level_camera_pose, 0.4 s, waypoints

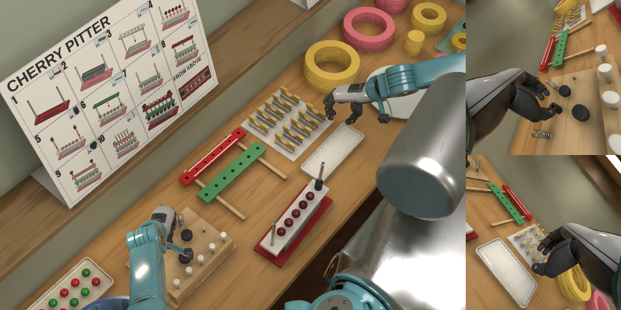R 280 1241 1001, -6 100 3, -89 -7 46, 29, tips 15 25 124, 24 69 126, 6 69 126. L -158 1318 697, 1 100 7, -4 7 -100, 28, tips 15 -25 124, 24 -68 126, 6 -68 125. Base. Camera 1383, 0 82 58, 100 0 0
R570810500494600503411493546029t500500500i500500500m500500500 L460829424501600507496507400028t500500500i500500500m500500500 B500500500

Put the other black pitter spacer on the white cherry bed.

R570810500494600503411493546030 L460837424501600507496507400028
